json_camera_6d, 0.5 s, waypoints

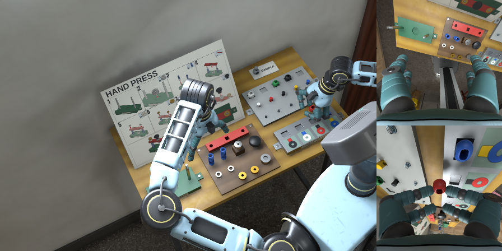R 395 -46 1668, -29 54 79, 44 81 -39, 15, tips 19 -15 109, 19 16 109, -19 13 108, -19 -13 108. L 46 39 1411, 11 53 84, 76 -58 27, 112, tips 19 66 131, 19 -66 131, -19 -66 131, -19 66 131. Base. Camera 1458, -11 -53 -84
{"right": {"position": [0.395, -0.046, 1.668], "rotation": [0.850, -0.235, 0.472, 0.440, 0.810, -0.388], "gripper": 0.015, "thumb": [0.019, -0.015, 0.109], "index": [0.019, 0.016, 0.109], "middle": [-0.019, 0.013, 0.108], "ring": [-0.019, -0.013, 0.108]}, "left": {"position": [0.046, 0.039, 1.411], "rotation": [-0.636, -0.614, 0.468, 0.764, -0.585, 0.272], "gripper": 0.112, "thumb": [0.019, 0.066, 0.131], "index": [0.019, -0.066, 0.131], "middle": [-0.019, -0.066, 0.131], "ring": [-0.019, 0.066, 0.131]}, "base": [0.000, 0.000, 0.000]}

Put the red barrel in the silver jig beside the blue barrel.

{"right": {"position": [0.399, -0.013, 1.665], "rotation": [0.842, -0.243, 0.481, 0.443, 0.821, -0.359], "gripper": 0.011, "thumb": [0.019, -0.014, 0.108], "index": [0.019, 0.015, 0.108], "middle": [-0.019, 0.013, 0.108], "ring": [-0.019, -0.013, 0.108]}, "left": {"position": [0.046, 0.039, 1.411], "rotation": [-0.636, -0.615, 0.466, 0.764, -0.585, 0.271], "gripper": 0.112, "thumb": [0.019, 0.066, 0.131], "index": [0.019, -0.066, 0.131], "middle": [-0.019, -0.066, 0.131], "ring": [-0.019, 0.066, 0.131]}, "base": [0.000, 0.000, 0.000]}
